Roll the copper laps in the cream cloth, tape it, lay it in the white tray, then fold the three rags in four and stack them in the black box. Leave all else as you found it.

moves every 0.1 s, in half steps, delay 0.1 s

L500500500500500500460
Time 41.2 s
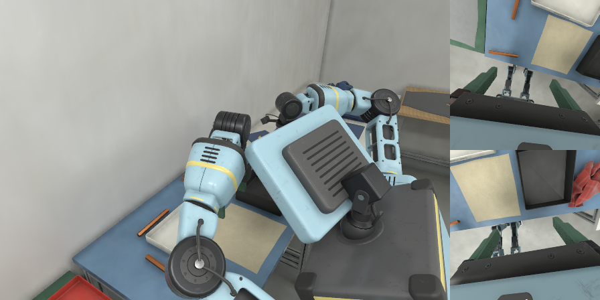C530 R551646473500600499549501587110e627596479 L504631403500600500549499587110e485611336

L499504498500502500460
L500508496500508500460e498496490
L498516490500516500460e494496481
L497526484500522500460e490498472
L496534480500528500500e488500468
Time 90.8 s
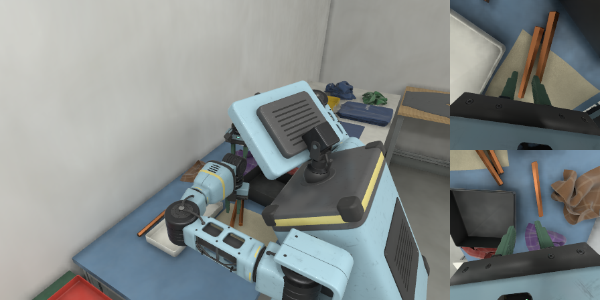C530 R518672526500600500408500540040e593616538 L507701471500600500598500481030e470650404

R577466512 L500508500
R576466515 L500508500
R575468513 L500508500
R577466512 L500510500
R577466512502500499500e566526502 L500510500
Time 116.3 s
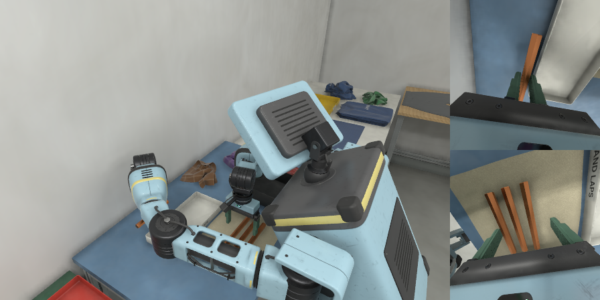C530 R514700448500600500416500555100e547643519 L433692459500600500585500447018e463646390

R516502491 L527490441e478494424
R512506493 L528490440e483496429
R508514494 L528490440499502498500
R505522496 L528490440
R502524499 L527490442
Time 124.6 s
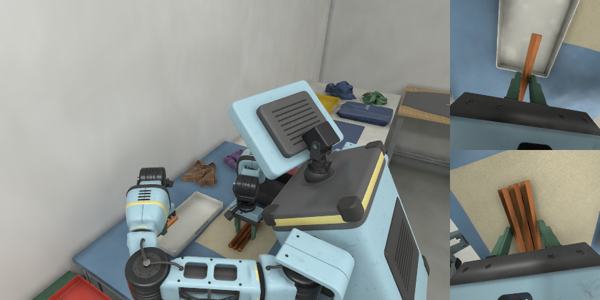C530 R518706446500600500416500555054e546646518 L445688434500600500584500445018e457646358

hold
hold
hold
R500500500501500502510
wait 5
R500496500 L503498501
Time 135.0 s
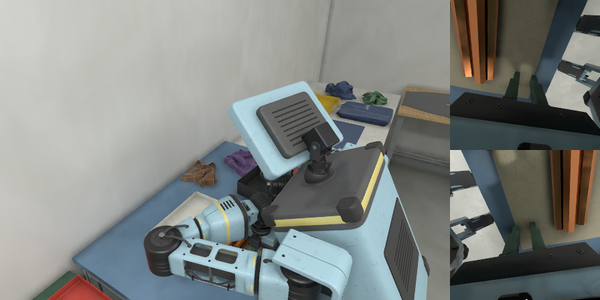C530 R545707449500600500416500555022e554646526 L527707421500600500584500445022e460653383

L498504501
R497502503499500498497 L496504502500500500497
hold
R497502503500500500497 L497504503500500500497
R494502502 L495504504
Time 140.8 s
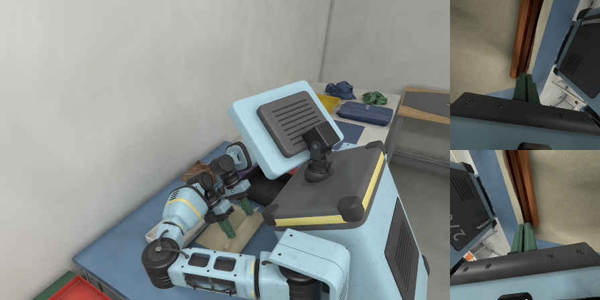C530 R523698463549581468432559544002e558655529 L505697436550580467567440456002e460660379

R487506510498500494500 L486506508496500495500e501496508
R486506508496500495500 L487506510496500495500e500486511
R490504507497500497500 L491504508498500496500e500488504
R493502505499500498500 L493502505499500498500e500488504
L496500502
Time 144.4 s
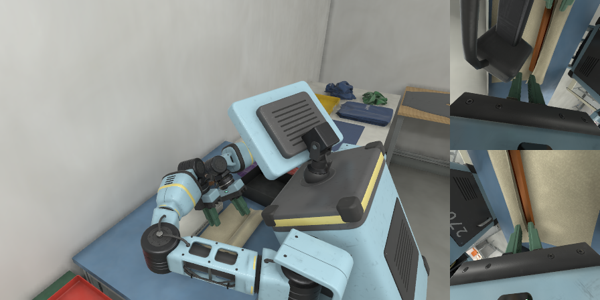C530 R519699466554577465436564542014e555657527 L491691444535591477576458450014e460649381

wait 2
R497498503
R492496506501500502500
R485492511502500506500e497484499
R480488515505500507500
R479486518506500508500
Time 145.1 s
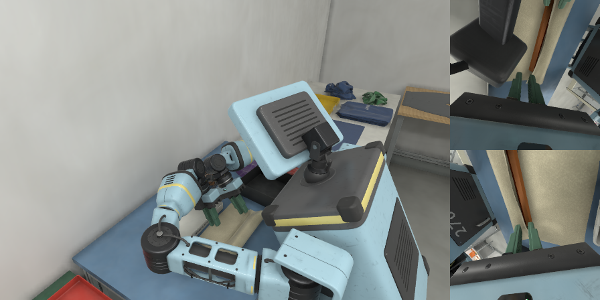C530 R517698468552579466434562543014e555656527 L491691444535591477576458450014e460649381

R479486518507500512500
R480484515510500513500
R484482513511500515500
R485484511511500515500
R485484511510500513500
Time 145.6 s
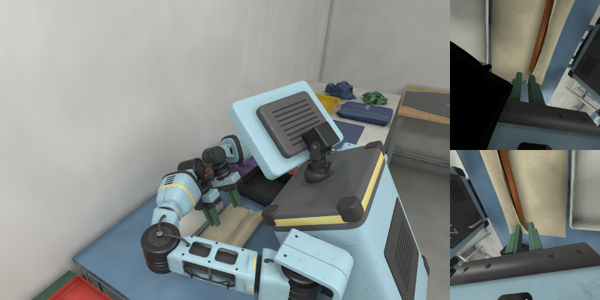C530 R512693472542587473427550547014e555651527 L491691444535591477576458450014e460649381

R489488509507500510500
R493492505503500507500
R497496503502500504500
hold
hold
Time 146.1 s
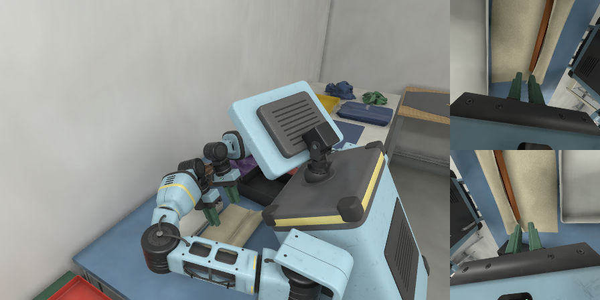C530 R510691473536591477424542549014e556647528 L491691444535591477576458450014e460649381

R503500497503500503540 L504500498503500503540
R507498491505500507540 L509498496505500507540
R513496484507500512540 L518496492507500512540e497484488
R519494479509500516533e513478510 L527494491511500515540e497480484
R522494475512500517500e512478508 L529494487512500517528
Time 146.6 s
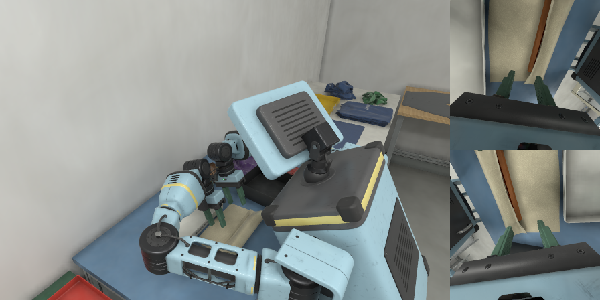C530 R512691471529594481421535551058e557646528 L494690443529594481578465449050e459647379

R524494474512500519500e511478506 L530496485512500519500
R530498474512500519500 L533498481512500519500
R536498472512502517500 L541500478512500517500
R543504468511500515500 L545504472511500515500
R545504468511500515500 L544504470511500515500
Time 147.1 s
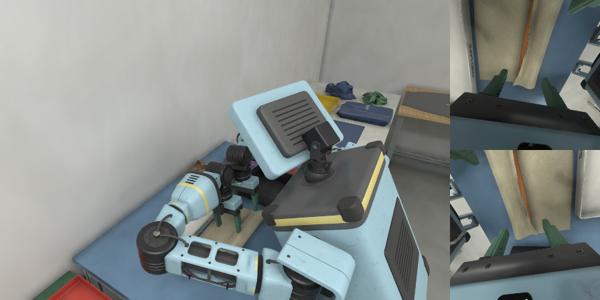C530 R520690464513599492417515554070e560641530 L504690438513599492583485446070e459643376

R544504470508500514500 L544504470509500516500
R540504472507500512500 L542504471508500514500
R533504479507500510500 L530504478506500508500e505484507
R520502487504500505500 L519502488504500505500
R508502494501500502500 L508502494
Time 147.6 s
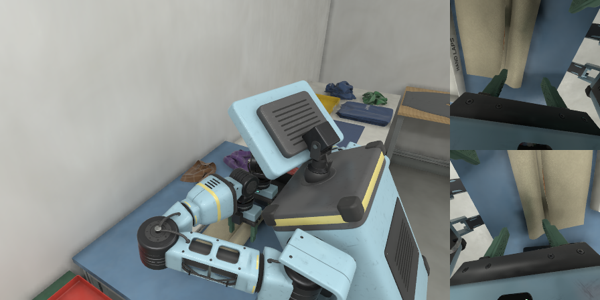C530 R531691457500600500416500555070e560637529 L514691431501600500584499445070e459639376

hold
R500500500 L500500500
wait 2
R498502501 L499502503
R496506502 L497506503
R493510505 L493510505
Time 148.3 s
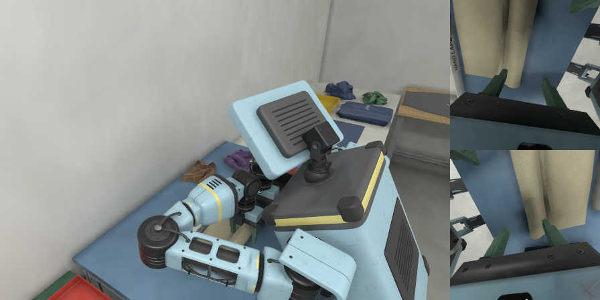C530 R531691456500600500416500555070e559637529 L514691431500600500584500445070e459638376

R492512506 L490512507
R490512507 L490512507
R490512507 L492512506
R490512507 L492512506
R492512506 L490512507
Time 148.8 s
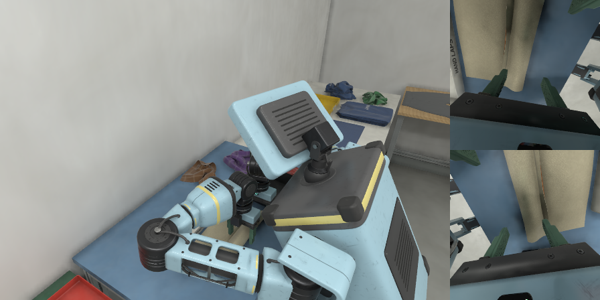C530 R529694458500600500416500555070e559639530 L512694432500600500584500445070e459641376

R492512506 L490512507
R492514506e499502498 L493512503
R493514503 L494514502
R496514502 L497516503
R498516501 L497516503
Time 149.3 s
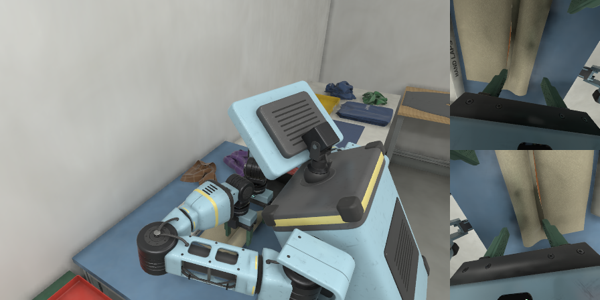C530 R526698459500600500416500555070e560641530 L510698434500600500584500445070e459643376

R497516503 L496514502
R493512505 L493512503
R490510507 L490510507
R490510507 L490510507
R492512506 L492512506
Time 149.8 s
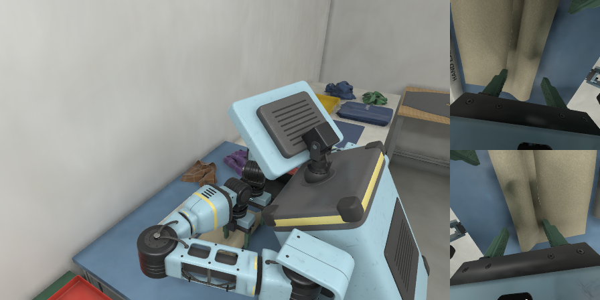C530 R525702460500600500416500555070e560643530 L508701435500600500584500445070e459646375

R495514504 L495514504
R496516502 L497516503
R498512501 L498514501
R498508501 L498508501
L500504500
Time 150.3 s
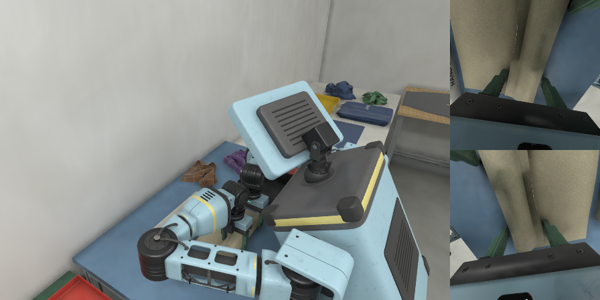C530 R524705461500600500416500555070e559646530 L507705436500600500584500445070e458648375

R500502500
L500500500
hold
R500500500502500499497 L500500500500500500497
R500500500502500499496 L498500501500500500496
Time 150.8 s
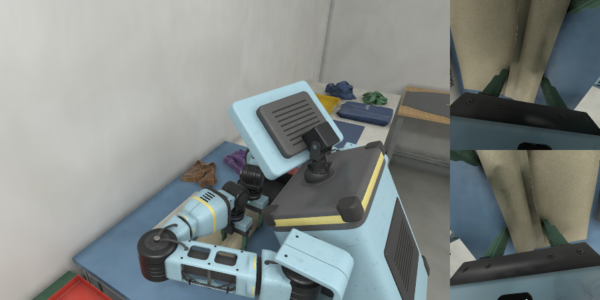C530 R523706461500600500416500555070e559646530 L507706436500600500584500445070e458648375

R498500501500500500497 L498500501500500500497
hold
R501500502500500500497 L500500500500500500497
hold
R500500500500500500497 L500500500500500500497
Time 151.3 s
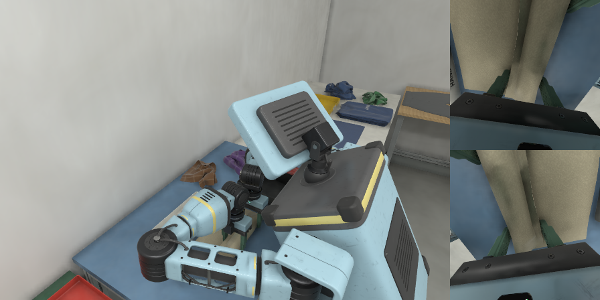C530 R523706462500600500416500555060e559646530 L507706436500600500584500445061e458648375

hold
R500500500500500500497 L500500500500500500497
hold
R500500500500500500497 L500500500500500500497
hold
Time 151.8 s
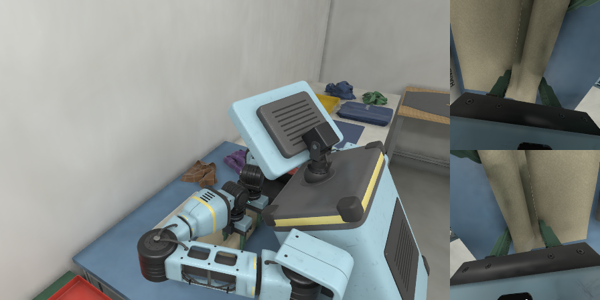C530 R523706461500600500416500555054e559646530 L507706436500600500584500445054e458648375

R498500501
R498500501501500502497 L500500500500500500497
R496500502 L498500501
hold
L499500503
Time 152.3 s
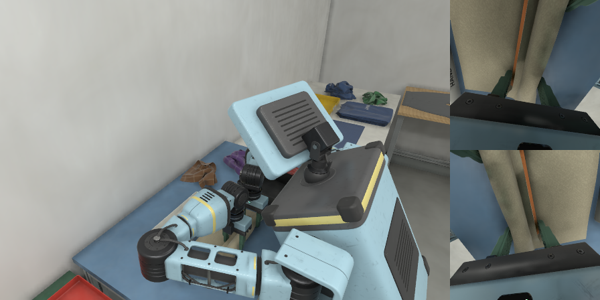C530 R523706462500600500416500554052e559646530 L506706436500600500584500446052e458648375

hold
hold
R498498501500500500497 L500498500500500500497
R498498501500500500496
L500498500501500502496
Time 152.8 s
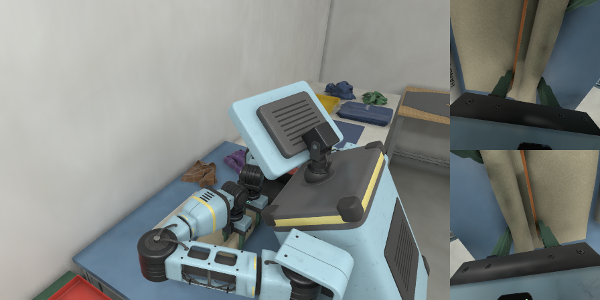C530 R523706462500600500416500554051e559646530 L506706436500600500584500446051e458649375

R500500500500502500496 L500500500
L500500500500502500500
L500500500500502500496
L500500500500500500500
R500500500500500500508
hold
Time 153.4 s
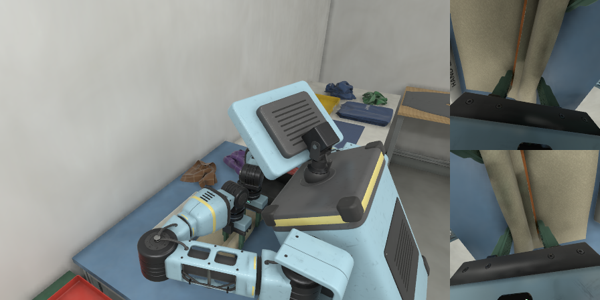C530 R523706462500600500416500554051e559646530 L506706436500600500584500445050e459648376

L500500500500500500508
R500500500500500500515 L500500500500500500516
hold
hold
hold
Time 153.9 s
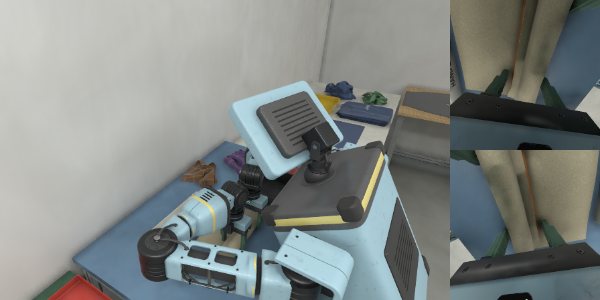C530 R523706462500600500416500554066e559646530 L506706436500600500584500445066e459648376

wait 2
R500488500 L500488500
R500476500 L500476500
R500462500 L500462500e502470499
R500454500 L500454500
R500460500 L500458500
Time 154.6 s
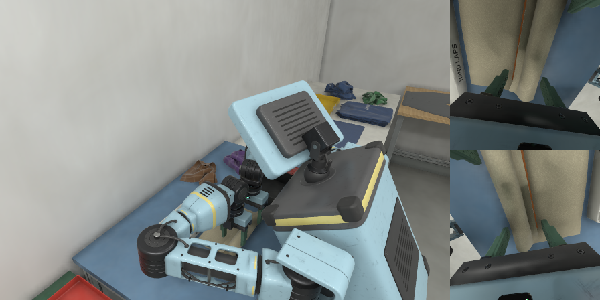C530 R523699462500600500416500554066e560643530 L506699436500600500584500445066e459645376

R500472500 L500472500
R498484501 L500486500
hold
L500500500
hold
R500500500500500500497 L498500501500500500497
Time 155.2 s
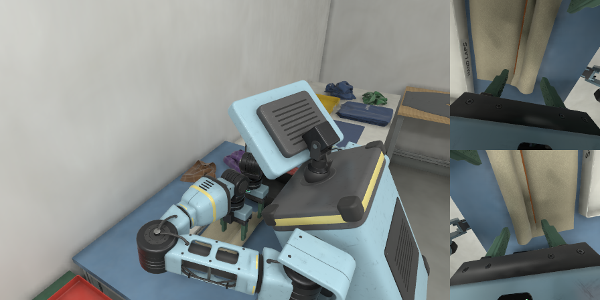C530 R523694462500600500416500554066e560640530 L506694436500600500584500445066e459641375

R493498505 L493496503
R486494513500500500497 L483492507
R473490523 L470490515500500500497
R461490530501500502497e502492499 L458490525
R453494533e503494501 L450494530500500500497
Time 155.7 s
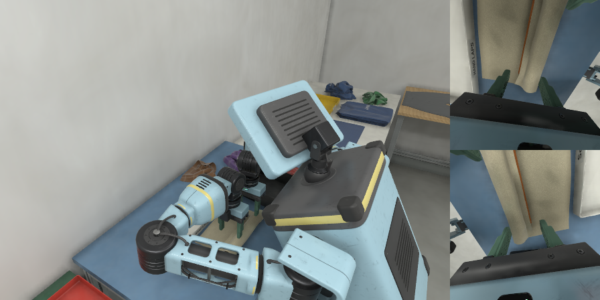C530 R520693464500600500416500554060e561640531 L503693438500600500584500445060e459641374

R450500535500500500497e497498497 L449500533
R450504535e494504496 L450504535503500501497
R451508532500500500497 L451510534
R459518526 L459518526500500500497
R469528520501500502497 L469528520e501508508
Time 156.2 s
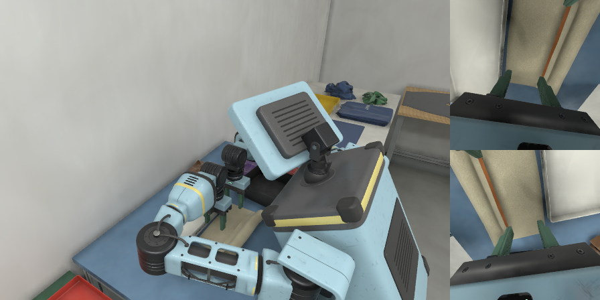C530 R506693473501600500416500554051e560640530 L489693447500600500584500445054e459643375

R481528512 L481528512500500500497
R492522506501502502497 L492520506
R498512501 L497512503501500502497
R500504500500500500497
L500500500500500500497
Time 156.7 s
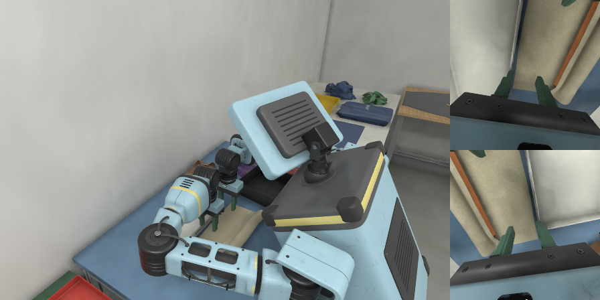C530 R501699476500600500416500555045e558644529 L484699450500600500584500445045e459645377

R500500500500500500497
L500500500500500500497
R500500500500500500497 L502500499
L502500499500500500497
R500500500500500500497
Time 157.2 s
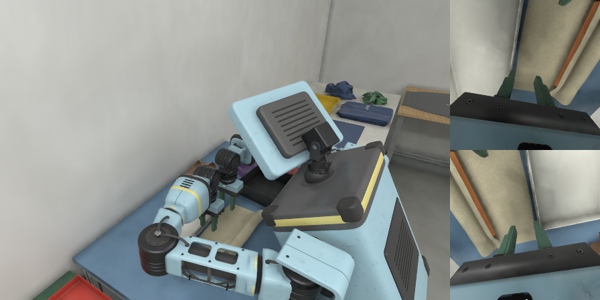C530 R501699476500600500416500555036e558644530 L484699450500600500584500445039e459645377

L500500500500500500497
R500500500500500500497
L500500500500500500497
R500500500500500500497
L500500500500500500497
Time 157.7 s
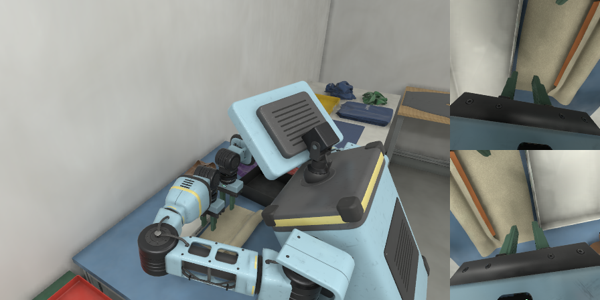C530 R501699476500600500416500555030e558644530 L484699450500600500584500445030e459645377

R500500500500500500497
L500500500500500500497
R498502501 L498502501
R498506501 L498506501
R499510503 L498512501
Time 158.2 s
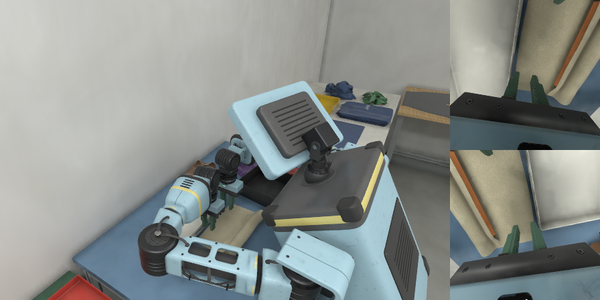C530 R501699476500600500416500555024e558644529 L484699450500600500584500445024e459645377

R497516503 L496516502
R496520502 L497518503
R498522501 L497520503500500500497
R498518501 L498518501
R498514501 L500514500
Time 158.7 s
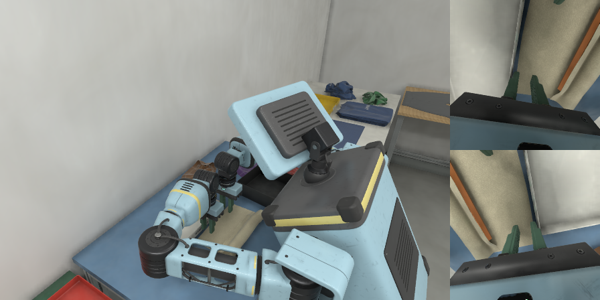C530 R501704477500600500416500555024e558646529 L483703450500600500584500445022e459647377

R500508500 L500510500
R500504500
hold
hold
R500502500 L500500500
R500504500 L500502500
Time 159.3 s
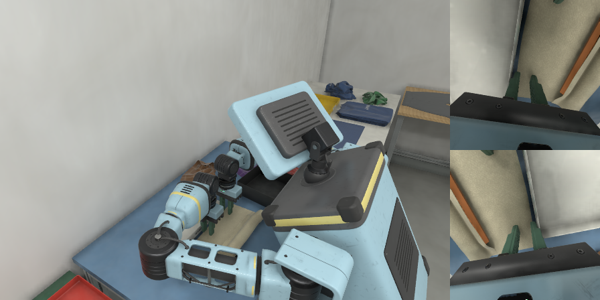C530 R500706477500600500416500555024e558647529 L483706450500600500584500445021e459649377

R500504500 L500506500
R500506500 L500508500
R500506500 L500506500
R500504500
R500504500500500500497 L500502500
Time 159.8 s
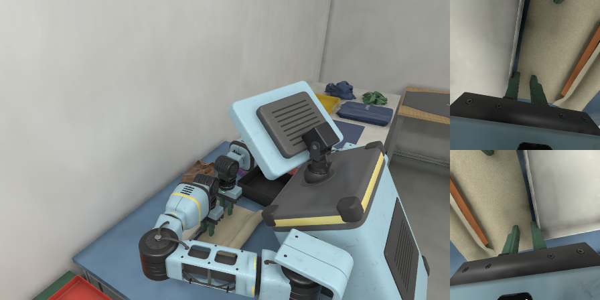C530 R500707477500600500416500555024e558648529 L483707450500600500584500445021e459649377

R500504500500500500496
R500504500500500500509
hold
hold
hold
R502504499500500500497 L502502499500500500497
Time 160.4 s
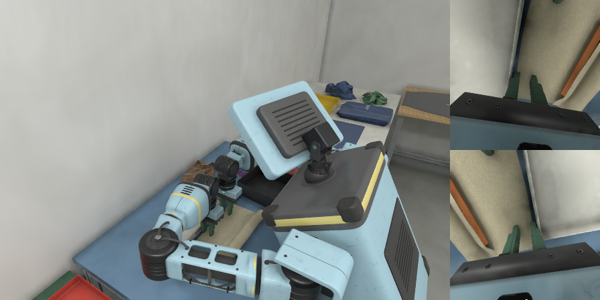C530 R500707477500600500416500555022e558648529 L483707450500600500584500445021e459649377

hold
R504504498500500500497 L503502497
R504504498 L503502497
R504504498500500500497 L504502498
R506504498 L504504498500500500497
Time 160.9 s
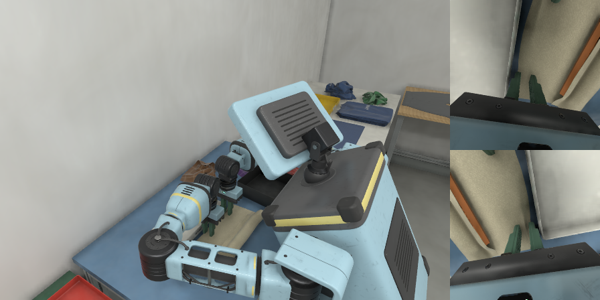C530 R501707476500600500416500555014e558648530 L484707450500600500584500445018e459649377

R504504498500500500497 L504504498
R504502498 L503504497500500500497
R502502499500500500497
L500504500500500500497
R500502500500500500497
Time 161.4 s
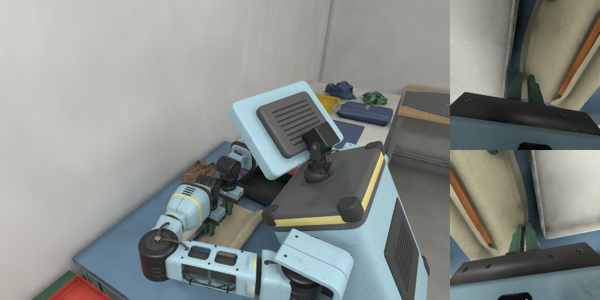C530 R502707476500600500416500555006e558648530 L485707449500600500584500445009e459650376

L500504500500500500497
hold
L500504500500500500497
hold
hold
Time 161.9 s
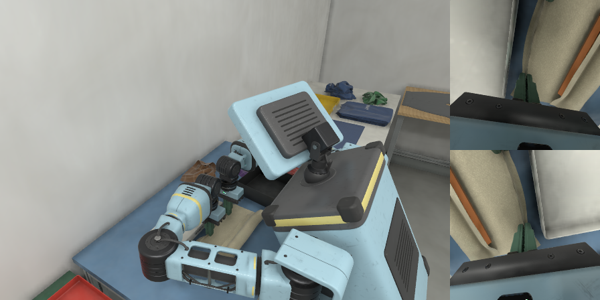C530 R502707476500600500416500554002e558648530 L485707449500600500584501445002e459650376

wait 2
R500498500 L499498498499500498506
R504494498 L501494497
R507484495 L505484496
R508476494 L508476494
R510472493e502476499 L510472493
R512472493e502478499 L512472493
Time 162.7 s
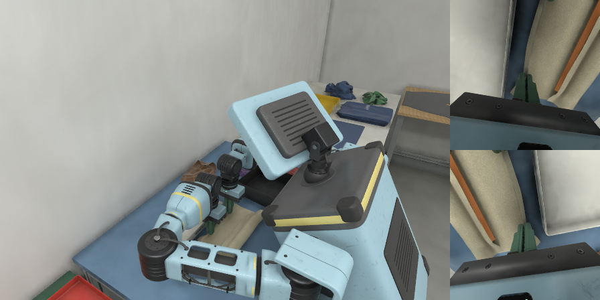C530 R503704475500600500416500555002e559647530 L486704448500600500584500445002e459648376

R514472492 L513472490
R516474491 L513474490
R515476489 L515474489501500502500
R515478489503500501500 L517478488
R519478488 L519480488502500504500
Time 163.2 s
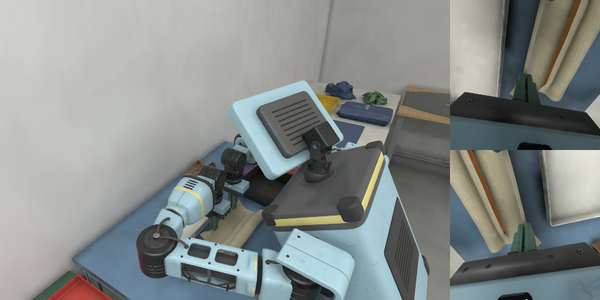C530 R507696473499600500416499555002e560642530 L489696446500600501584500445002e459644375

R520480487502500504500 L519480488502500504500e501480497
R520482487502500506500 L520482487502500504500e500480496
R520484487e504482500 L522484486502500504500
R520488485503500503500 L520488485502500506500
R521496484504500505500 L521494484502500506500
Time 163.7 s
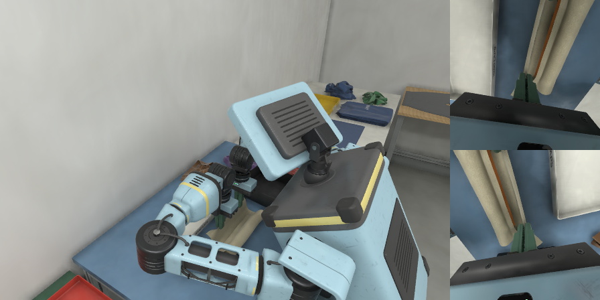C530 R512691469496600503416495555002e561638531 L495691443496600502584504445002e459640374

R525502483504500505500 L523502483504500505500
R524500485502500506500 L524500485504500505500
R523502483502500506500 L524502485502500506500
R523504483505500507500 L524506485503500507500
R524508485505500507500 L523510483505500507500
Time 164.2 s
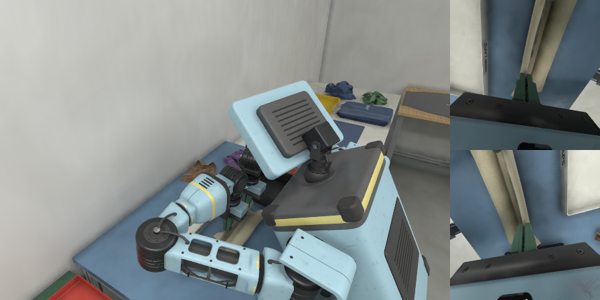C530 R519691465491599506417489554002e561636530 L501691438491599506583511446002e459638374

R524510485505500507500 L523510483505500507500
R520512485505500507500 L520512485505500507500
R519512488505500507500 L518512486505500507500
R515510489 L515510489502500506500
R510506493502500504500 L508504494502500504500
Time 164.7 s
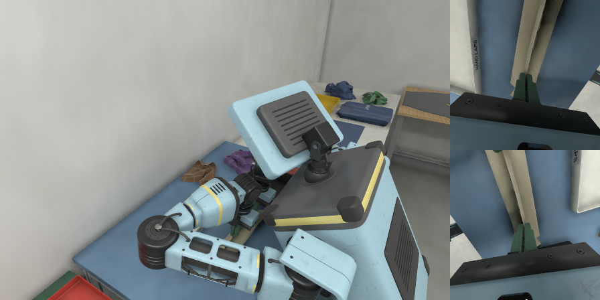C530 R525694461484598511418481553002e559636529 L507693434484598510582519447002e459638376

L504502498
hold
hold
hold
R502502499 L502502499
R504504498 L504504498501500502500
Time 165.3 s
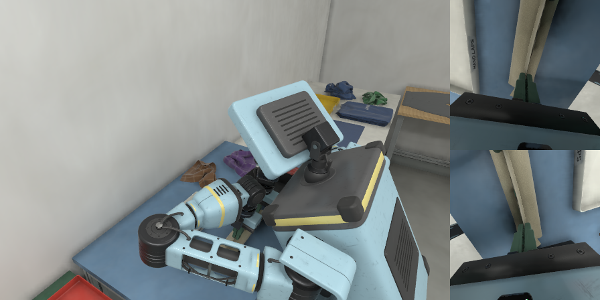C530 R526694460482598511418479553002e559636528 L509694434483598511582520447002e460638377

R505506496503500501500 L505506496502500504500
R507508495503500503500 L507508495502500504500
R508510494502500504500 L508510494502500504500
R510512493502500504500 L510512493
R508510494502500504500 L508510494503500503500
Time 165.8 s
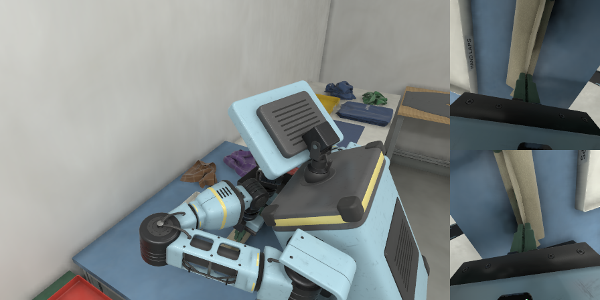C530 R528696459481597513418477553002e557636528 L510696433480597512582523447002e460638378

R508510494 L508510494
R507508495503500501500e493494494 L507508495501500502500
R503506497
R502502499 L501502497501500502500
hold
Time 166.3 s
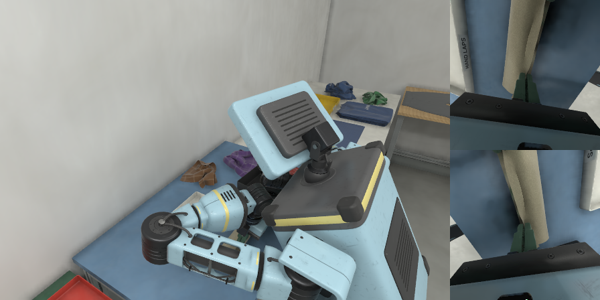C530 R529699458479597514419474553002e555636526 L512698431479597514581525447002e460639380

L500500500
hold
hold
R502500499500500500506 L502500499499500498510
R505502496497500499500 L505502496498500496506
R508502494496500495500 L508504494496500495500
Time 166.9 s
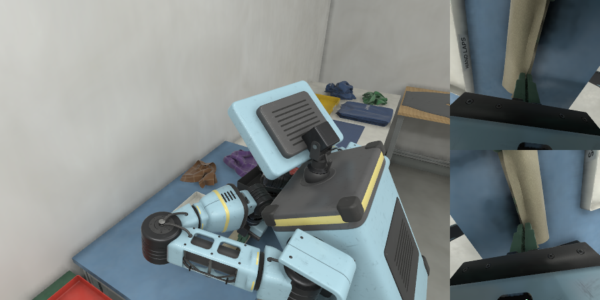C530 R530699458479597514419474553006e556636526 L512698431479597514581526447003e460639380

R512504493495500493500 L512504493495500493500
R513504490494500492500 L514504492494500492500
R513502490494500492500 L513504490494500492500
R513500490494500492500 L513500490494500492500
R515500489493500490500 L516498491493500490500
